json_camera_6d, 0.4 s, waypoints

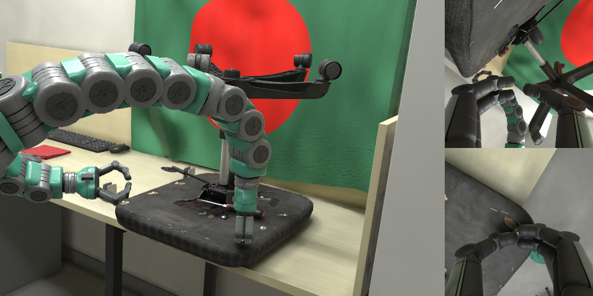R 48 235 1204, -7 97 25, 0 25 -97, 0, tips 0 -11 128, 12 7 129, -12 5 130. L -253 95 1336, 97 1 23, -11 -86 50, 11, tips 0 15 130, 12 -13 131, -12 -14 131. Camera 591, 7 -97 -25
{"right": {"position": [0.048, 0.235, 1.204], "rotation": [0.998, 0.068, 0.014, -0.004, 0.248, -0.969], "gripper": 0.000, "thumb": [0.000, -0.011, 0.128], "index": [0.012, 0.007, 0.129], "middle": [-0.012, 0.005, 0.130]}, "left": {"position": [-0.253, 0.095, 1.336], "rotation": [-0.198, 0.513, 0.835, -0.110, -0.858, 0.501], "gripper": 0.011, "thumb": [0.000, 0.015, 0.130], "index": [0.012, -0.013, 0.131], "middle": [-0.012, -0.014, 0.131]}}

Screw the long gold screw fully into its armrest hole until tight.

{"right": {"position": [0.047, 0.239, 1.205], "rotation": [0.968, 0.125, -0.218, -0.241, 0.220, -0.945], "gripper": 0.001, "thumb": [0.000, -0.012, 0.128], "index": [0.012, 0.008, 0.129], "middle": [-0.012, 0.006, 0.130]}, "left": {"position": [-0.253, 0.095, 1.336], "rotation": [-0.198, 0.513, 0.835, -0.110, -0.858, 0.501], "gripper": 0.011, "thumb": [0.000, 0.015, 0.130], "index": [0.012, -0.014, 0.131], "middle": [-0.012, -0.014, 0.131]}}
